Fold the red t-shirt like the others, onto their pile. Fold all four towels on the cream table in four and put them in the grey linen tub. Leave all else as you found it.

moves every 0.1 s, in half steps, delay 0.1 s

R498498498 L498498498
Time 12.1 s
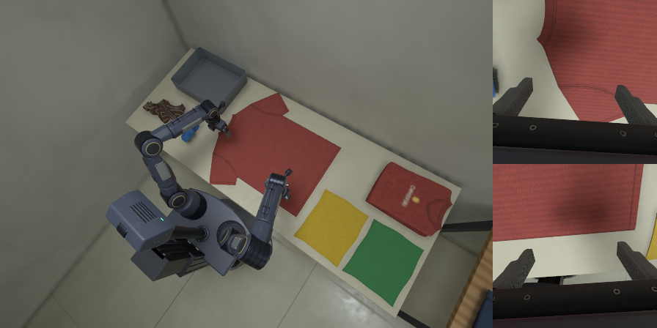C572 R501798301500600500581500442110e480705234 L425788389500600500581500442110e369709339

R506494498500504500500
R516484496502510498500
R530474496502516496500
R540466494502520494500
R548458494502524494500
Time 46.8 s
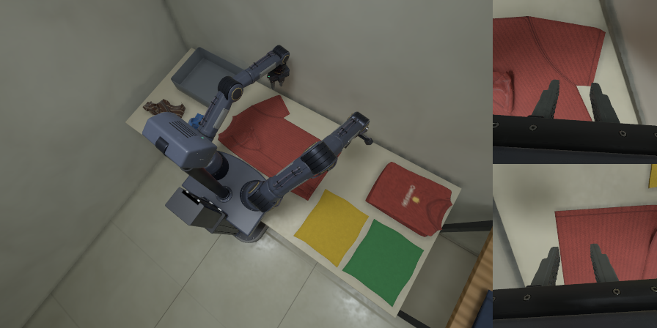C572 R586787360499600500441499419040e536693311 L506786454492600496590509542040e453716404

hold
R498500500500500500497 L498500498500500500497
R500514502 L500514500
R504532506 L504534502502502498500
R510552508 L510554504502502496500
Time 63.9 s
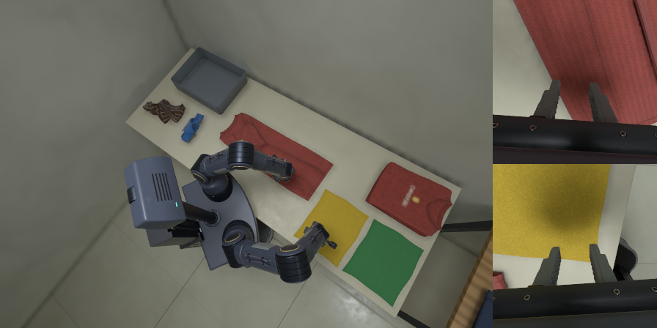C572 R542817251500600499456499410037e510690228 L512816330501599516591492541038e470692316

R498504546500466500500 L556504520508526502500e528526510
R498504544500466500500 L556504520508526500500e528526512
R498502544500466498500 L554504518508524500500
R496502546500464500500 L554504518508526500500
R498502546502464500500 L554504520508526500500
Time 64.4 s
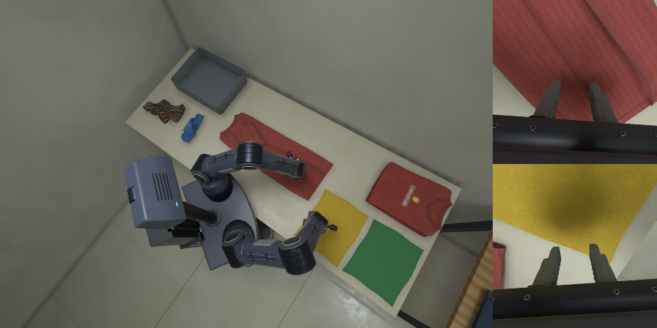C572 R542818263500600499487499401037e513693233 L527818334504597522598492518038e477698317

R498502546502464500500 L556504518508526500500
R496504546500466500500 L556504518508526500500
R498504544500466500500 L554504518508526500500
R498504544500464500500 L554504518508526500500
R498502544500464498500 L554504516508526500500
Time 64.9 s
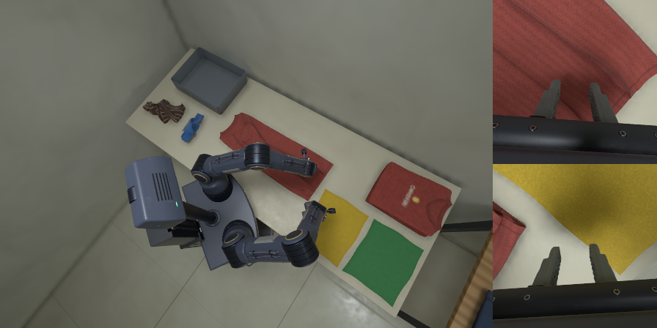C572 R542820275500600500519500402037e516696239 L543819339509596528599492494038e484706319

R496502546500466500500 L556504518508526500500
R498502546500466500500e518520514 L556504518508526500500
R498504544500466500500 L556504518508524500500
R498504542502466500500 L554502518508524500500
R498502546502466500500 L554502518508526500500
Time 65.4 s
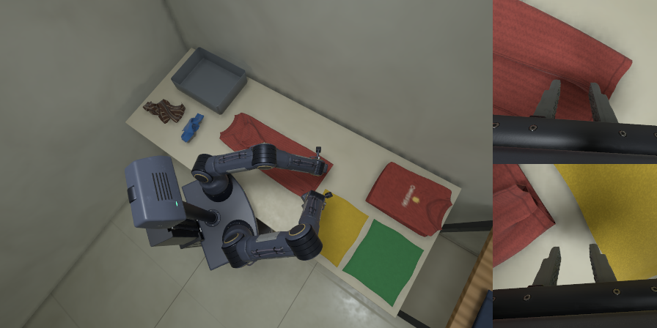C572 R542821287500600499550499413037e520701243 L558821343515594532595494470038e490714322

R498502542500466500500 L552502516508526500500
R498502538500470498500 L546502514506522500500
R498502534500474498500 L542502512506518500500
R496502530500476500500 L536502512506516500500
R498502526500480500500 L530502510504514500500
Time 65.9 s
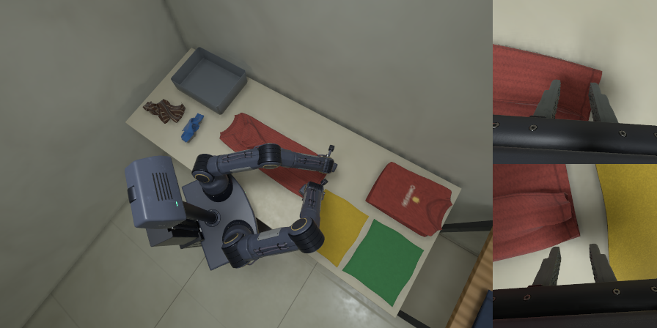C572 R542822297500600500573500431037e523705248 L572822347522592534587498450038e494724325

R498500520500484500500 L524500508504512500500
R498500516500488500500 L518500506504510500500
R498500508 L510500502
R498498504500498500500
L498498500
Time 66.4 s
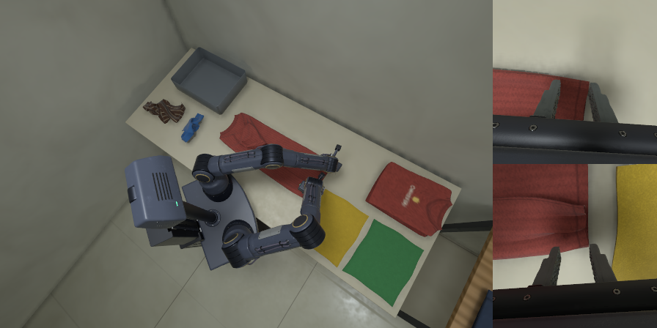C572 R542822302500600500581500442037e524707251 L578822349524591535582500442038e496729326

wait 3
R498500498
hold
R498500498
hold
hold
R496522502 L498520502
R496544502 L498542502498502500500
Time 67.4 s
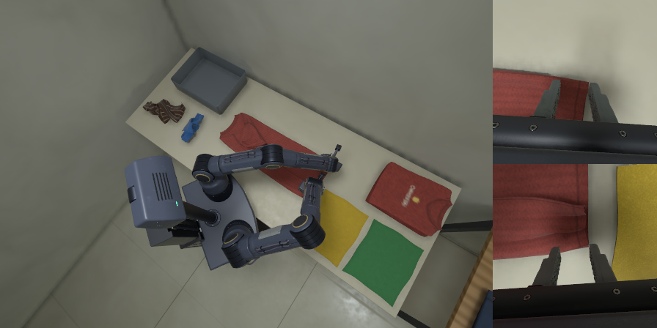C572 R542823302500600500581500442037e524708251 L578822349524591535582500442038e496729326

R496556504502500500500 L498552504
R496550504 L500544504
R494530500 L498528502
R496508500
hold
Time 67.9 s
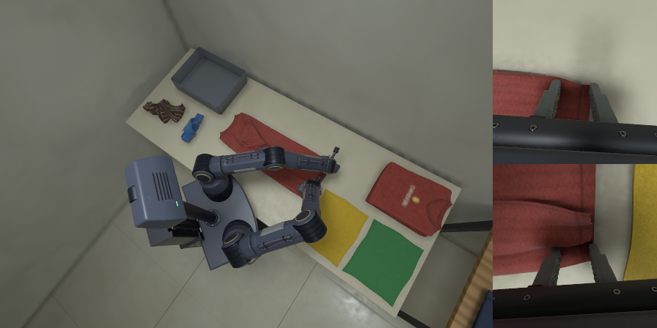C572 R542834303500600500581500442037e527714256 L578833350524591534581500442038e498736327

L498500500
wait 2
R498500500 L498500500
R498504500 L498502502
R498506500 L498504502
R498508500
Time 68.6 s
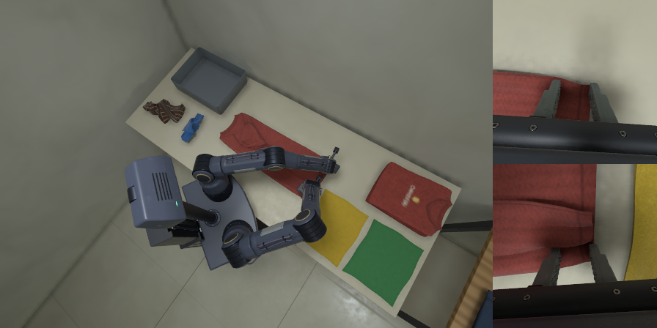C572 R541835303500600501581500442037e527715256 L578833350525591534581500441038e498737327

R498508500 L500504502
hold
hold
L498504500
hold
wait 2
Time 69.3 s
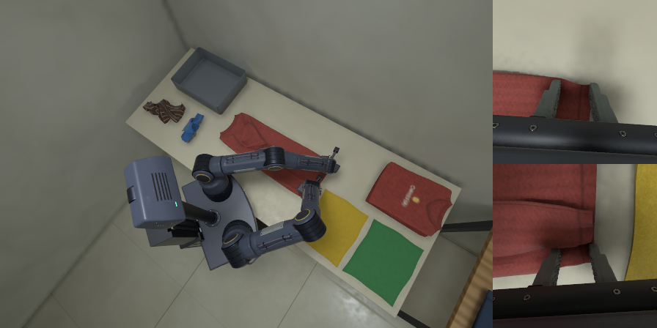C572 R542835303500600500581500442037e527715256 L579834350525591534581500442038e499738327

R498506500500498500495 L498504500500500500495
hold
L498506500
hold
R498506498500500500495 L496506502500500500495
hold
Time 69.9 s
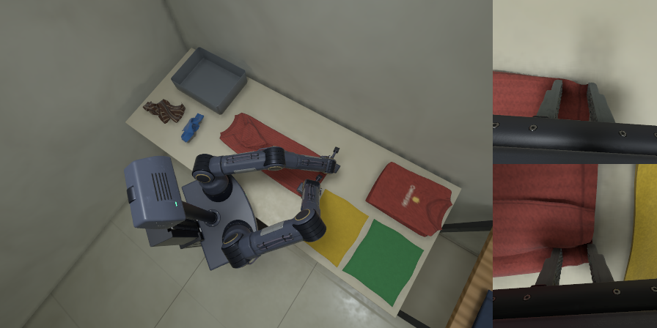C572 R542835303500600500582500442028e527715256 L579834350525591534581499441028e499738327

R498504498500500500495 L496506500500500500495
hold
R496506500500500500495 L496508500500500502495
hold
R496506498500500502495 L496508502500500500495
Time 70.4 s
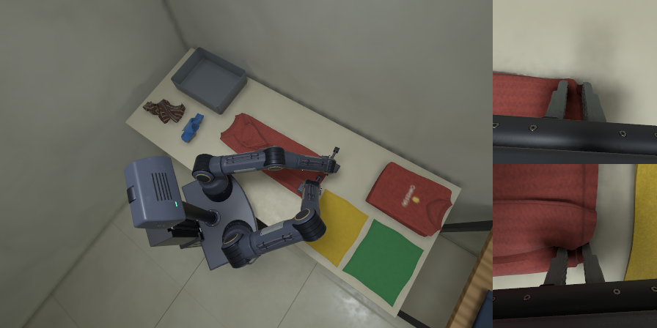C572 R542835303501600500582499442019e527715257 L579834350525591534581500441019e499738327

hold
R498506498500500500495 L496506500500500502495
hold
R498506498500500500497 L496508500500500500497
hold
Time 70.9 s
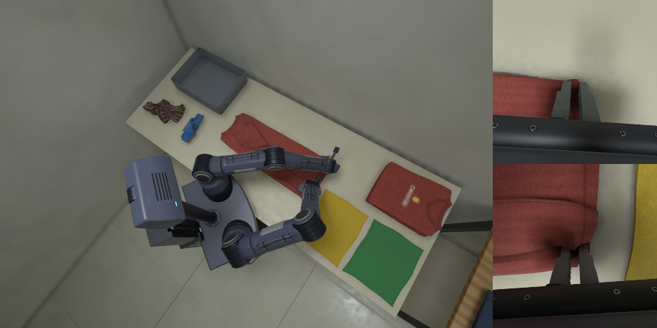C572 R542835303500600501582500442005e527715256 L579834351525591534581500442006e499738327

R498506498500500500497 L498508500500500500497
hold
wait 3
R500506498498502500504 L496508498498500502504
hold
R500506498500500500500
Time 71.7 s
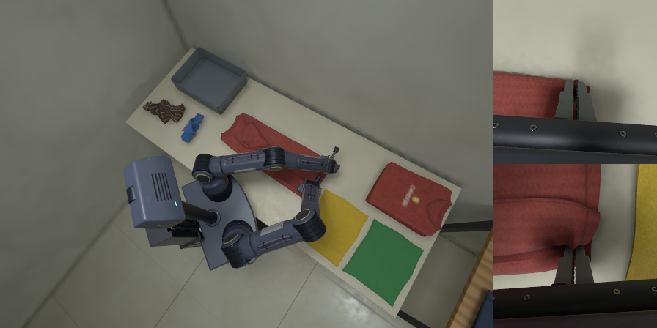C572 R541835303500600501582500442002e527715256 L579834351525591534581500442004e499738327

L498508498500500500500
hold
hold
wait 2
R494496500500500502500 L492496502500500502500
R490482502500500504500 L488484506502500504500
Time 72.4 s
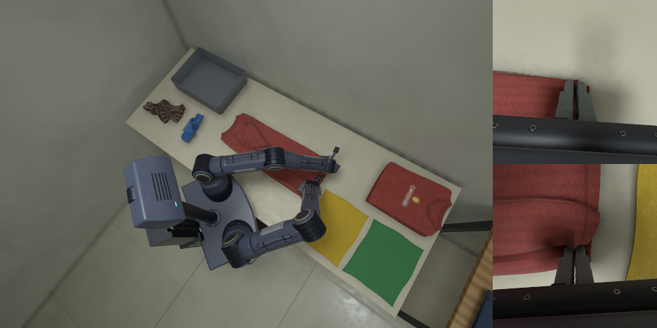C572 R541835303500600501582500442002e527715256 L579834351525591534581500442004e499738327

R484466506502500506500 L484470512504500506500
R478454510504500506500 L480454514504500506500
R474448512504500506500 L474446518506500508500
R470444516504500508500 L470444522506500508500
R468444518 L470446522
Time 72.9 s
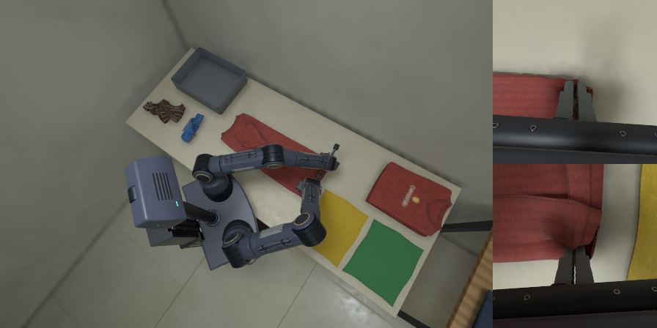C572 R538826305496600503581505442002e525710252 L575826354520591537581506442004e497730328

R470446518 L470446522
R468446522 L466446522
R466448520 L466450524
R464448522 L464448526
R464450522 L464450524
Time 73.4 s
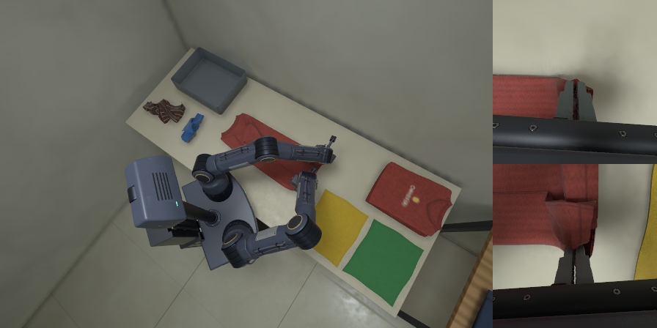C572 R529812311493600504581508442002e519702250 L567812360519590538581508442004e490716330

R462450524 L464450526
R460450526 L462450526
R460454526 L460452528
R460454526 L458454528
R456454530e484490506 L458456530
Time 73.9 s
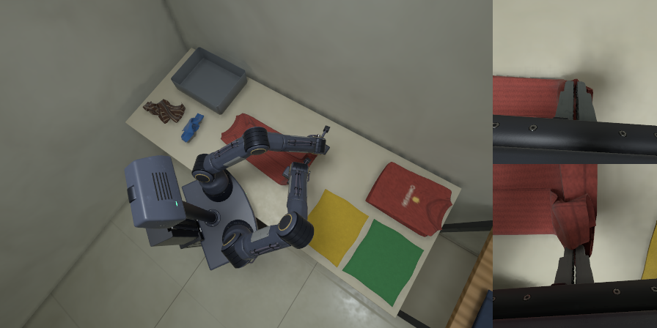C572 R520799317493600504581508442002e512695252 L557799367519590538581508442004e481703334

R454456530 L458458530
R458462526 L458462528
R462468524 L462466524
R470474520 L470474520
R478482514 L478482514
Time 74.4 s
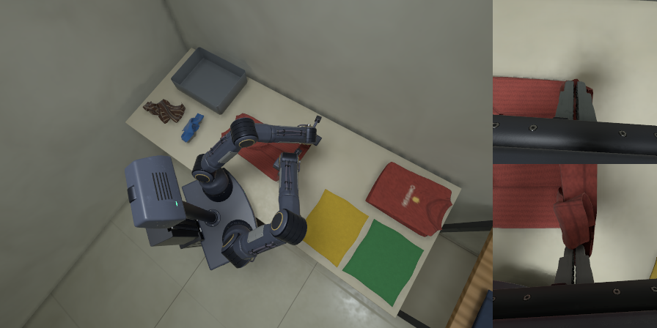C572 R509788325493600504581508442002e507692254 L547788375519590538581508442004e471693339

R486490508 L488490506
hold
L498498498
hold
hold
hold
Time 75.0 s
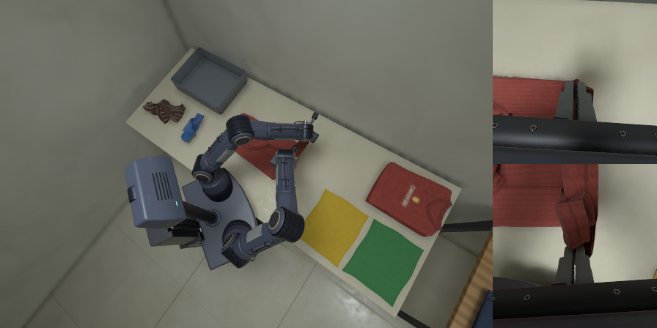C572 R506786327493600504581508442002e506691255 L544786377518591538581508442004e468691340

L500498498
hold
L500498496
hold
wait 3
B498503500
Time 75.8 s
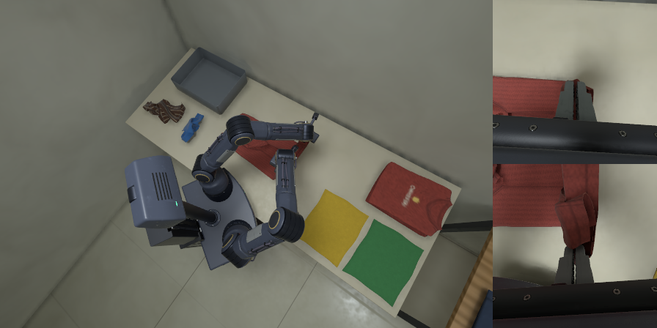C572 R506786327493600504581508442002e506691255 L544786377518591538581508442004e468691340

B494510500
B488521500
B482533500
L494498504500500500500 B476542500
B472549500
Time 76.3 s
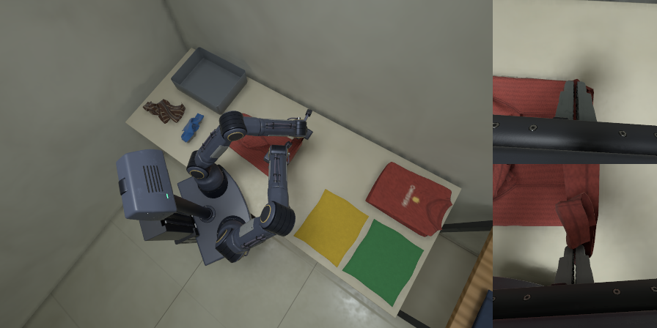C572 R497786334493600504581508442002e498691261 L535786383518590539581508442004e460691345

B469554500
B468556500
B468555500
B470552500
B473547500
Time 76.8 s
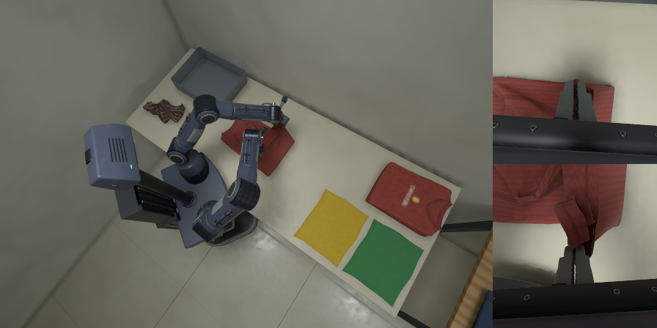C572 R470786354493600504581508442002e472691280 L508786403518591538581508442004e435691364

B478539500
B482531500
B489520500
hold
hold
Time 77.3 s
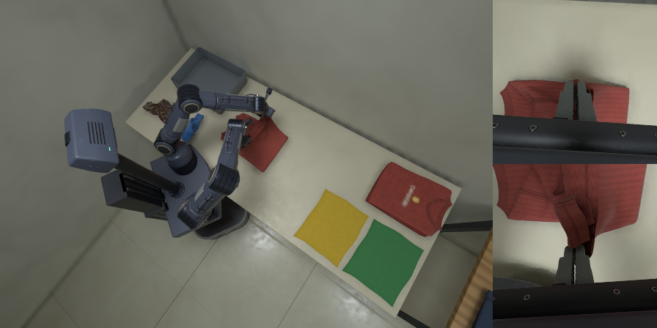C572 R454786365493600504581508442002e455691293 L492786415518591538581508442004e417692377

hold
hold
L494496502
hold
hold
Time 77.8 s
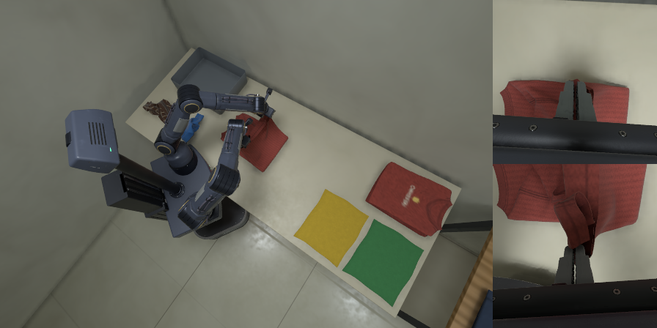C572 R455786365493600504581508442002e455691293 L493786415518591538581509442004e417691378

hold
hold
R490504504 L488504504500500498500
R480512512498500498500 L480510512
R470520520498500496500 L470516520498500496500
R464524524498500494500 L464522524496500496500
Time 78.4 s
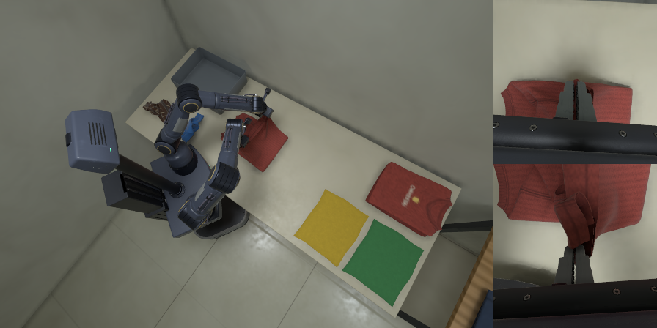C572 R452788367494600503581507442002e454692295 L490787416519590538581507442004e416691378

R458530526496500494500 L456530528496500494500
R454534530496500494500 L454534530496500494500
R454538532498500494500 L454536530496500494500
R454540530498500494500 L454538530496500494500
R456542528496500494500 L454540530496500494500
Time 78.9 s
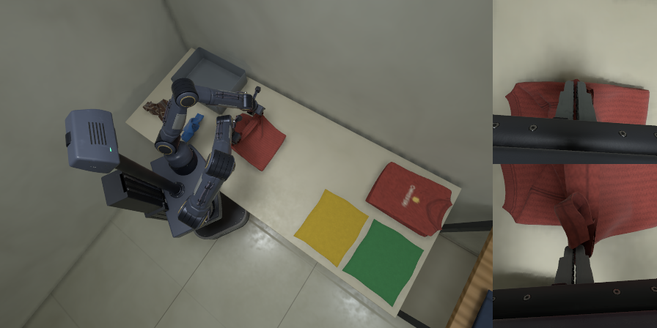C572 R441797375500600500582500442002e449694308 L479796424524591534581501442004e412689384

R456540528496500494500 L456540528496500494500
R458542528496500494500 L458540526496498492500
R460542526498500494500 L460540526496498492500
R460544524498500494500 L460542526496500494500
R462546524496500492500 L460544524496500494500
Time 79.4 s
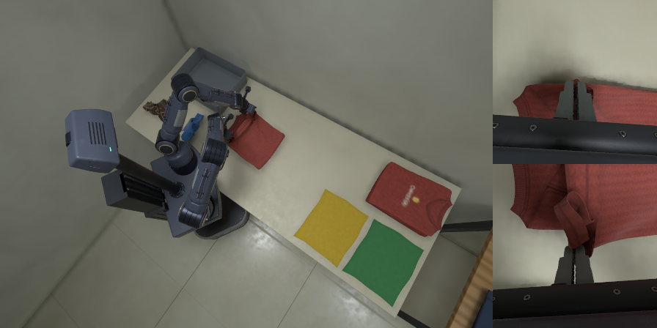C572 R430809383505600496581494442002e442701324 L468808432529590531581493442004e411691391

R464546524496500494500 L462544524496500494500
R464548524498500494500 L464548524496500494500
R464550522498500494500 L466550522496500494500
R466550522496500494500 L468550520498500494500
R468548520e474548538 L470546518498500494500
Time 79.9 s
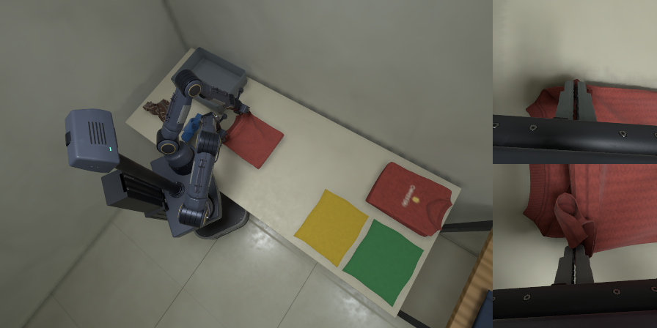C572 R421822390511599492581487443002e432711337 L459821440534590527581487443004e412697400

R474540516498500496500e480542530 L474540516498500496500
R480532510498500496500 L480532512498500496500
R486524508 L486524508498500498500
R492514504 L492512502
R496504500
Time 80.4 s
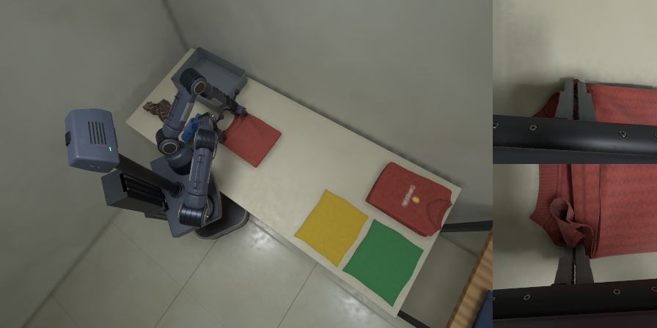C572 R416832394514599490580483443002e426721345 L454831443537589525580483443004e413704408

L498498498
hold
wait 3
L500498500
hold
hold
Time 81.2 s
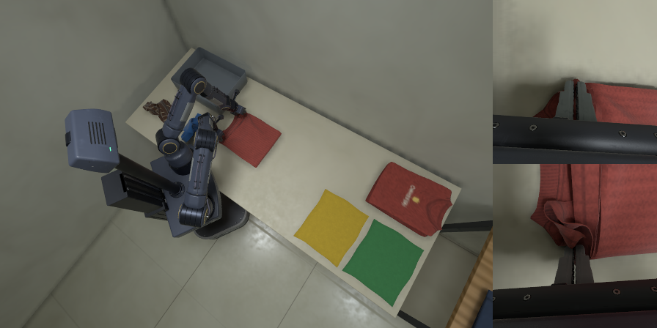C572 R415832394514599490580483443002e426721345 L454831444537589525580483443004e413705409

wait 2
R498496498502500502538 L498498498502500502537
R498494498504500504500 L498496498504500506500
R500496496508500510500 L498496498508500510500
R498496498510500514500 L498496498510500514500
R494498502510500514500 L494496502512500514500
